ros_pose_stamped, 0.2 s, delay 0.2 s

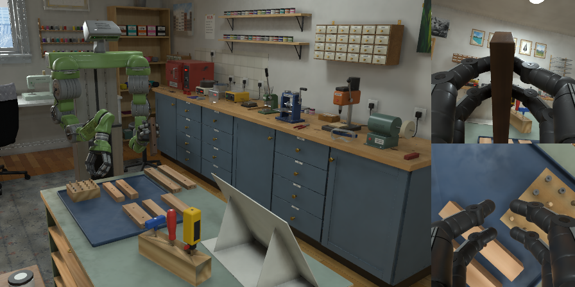R 515 -201 121, 34 -30 -89, -73 -68 -4, 15, tips 19 -16 146, 18 15 147, -18 16 147, -18 -15 147. L 505 77 290, 85 -6 53, -15 -98 13, 12, tips 18 13 145, 18 -15 145, -18 -15 145, -18 13 145. Base. Camera 2185 -687 747, -80 54 -28, 56 83 2
right_pose: {position: {x: 0.5148, y: -0.2009, z: 0.1207}, orientation: {x: 0.890, y: -0.391, z: 0.221, w: 0.073}}
right_gripper: {position: 0.0152}
right_thumb: {thumb_x: 0.0189, thumb_y: -0.0159, thumb_z: 0.1465}
right_index: {index_x: 0.0184, index_y: 0.0153, index_z: 0.1467}
right_middle: {middle_x: -0.0184, middle_y: 0.0157, middle_z: 0.1467}
right_ring: {ring_x: -0.0184, ring_y: -0.0155, ring_z: 0.1467}
left_pose: {position: {x: 0.5055, y: 0.0767, z: 0.2903}, orientation: {x: 0.484, y: 0.020, z: 0.869, w: 0.097}}
left_gripper: {position: 0.0122}
left_thumb: {thumb_x: 0.0185, thumb_y: 0.0130, thumb_z: 0.1446}
left_index: {index_x: 0.0184, index_y: -0.0152, index_z: 0.1448}
left_middle: {middle_x: -0.0184, middle_y: -0.0150, middle_z: 0.1454}
left_ring: {ring_x: -0.0184, ring_y: 0.0132, ring_z: 0.1448}
base: {forward: 0.0000, left: 0.0000, turn_left: 0.000}

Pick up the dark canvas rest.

right_pose: {position: {x: 0.5104, y: -0.2142, z: 0.1097}, orientation: {x: 0.890, y: -0.376, z: 0.237, w: 0.101}}
right_gripper: {position: 0.0157}
right_thumb: {thumb_x: 0.0189, thumb_y: -0.0161, thumb_z: 0.1465}
right_index: {index_x: 0.0184, index_y: 0.0157, index_z: 0.1470}
right_middle: {middle_x: -0.0184, middle_y: 0.0162, middle_z: 0.1471}
right_ring: {ring_x: -0.0184, ring_y: -0.0156, ring_z: 0.1470}
left_pose: {position: {x: 0.5112, y: 0.0633, z: 0.3060}, orientation: {x: 0.365, y: -0.187, z: 0.910, w: -0.070}}
left_gripper: {position: 0.0000}
left_thumb: {thumb_x: 0.0185, thumb_y: -0.0291, thumb_z: 0.1135}
left_index: {index_x: 0.0184, index_y: 0.0395, index_z: 0.0919}
left_middle: {middle_x: -0.0184, middle_y: 0.0416, middle_z: 0.0894}
left_ring: {ring_x: -0.0184, ring_y: -0.0408, ring_z: 0.0928}
base: {forward: 0.0001, left: 0.0000, turn_left: 0.000}
